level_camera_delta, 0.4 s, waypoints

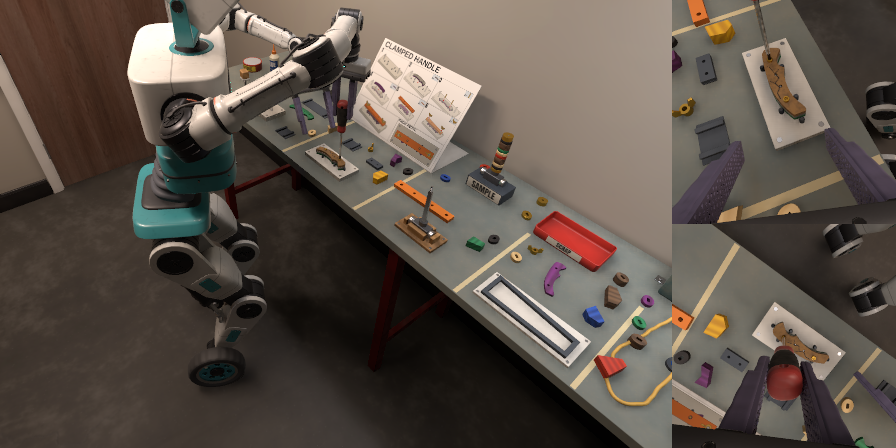R 53 686 1177, 0 100 -1, -92 0 40, 33. L -19 818 1301, 26 82 -52, -89 0 -45, 90. Base. Camera 889, 3 70 72, 100 -5 0

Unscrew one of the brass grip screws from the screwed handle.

R497502499500398500467 L500500500500500500500 B500500500
